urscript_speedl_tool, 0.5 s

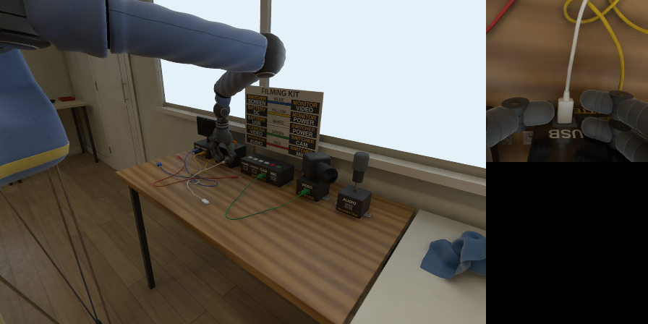R -105 494 1224, -2 99 12, -73 -10 68, 26, tips 0 -24 158, 15 23 160, -15 26 160. Base. Camera 540, 0 38 92, 100 1 0

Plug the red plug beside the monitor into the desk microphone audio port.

speedl(in_tool([0.075, 0.072, -0.122, -0.37, -0.27, -0.31]), a=5)
rq_move(214)
set_thumb([0.000, 0.000, 0.000])
set_index([0.000, 0.000, 0.000])
set_middle([0.000, -0.009, -0.002])
set_base([0.000, 0.000, 0.000])
